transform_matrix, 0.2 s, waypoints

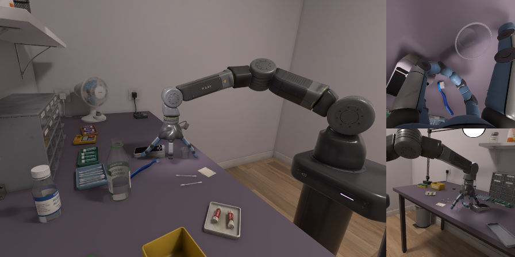R 493 -381 12, 0 0 -100, 37 93 0, 0, tips 0 -7 132, 106 0 136, 0 8 132, -110 0 134. Camera 765 281 375, -47 -83 -31, -88 48 5
matrix: -0.930 0.367 0.004 0.493 0.367 0.930 -0.002 -0.381 -0.004 -0.001 -1.000 0.012; gripper: 0.000; thumb: 0.000 -0.007 0.132; index: 0.106 0.000 0.136; middle: 0.000 0.008 0.132; ring: -0.110 0.000 0.134

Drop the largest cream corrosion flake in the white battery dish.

matrix: -0.930 0.367 0.004 0.493 0.367 0.930 -0.002 -0.381 -0.005 0.000 -1.000 0.042; thumb: 0.000 -0.006 0.132; index: 0.105 0.000 0.137; middle: 0.000 0.007 0.131; ring: -0.109 0.000 0.134
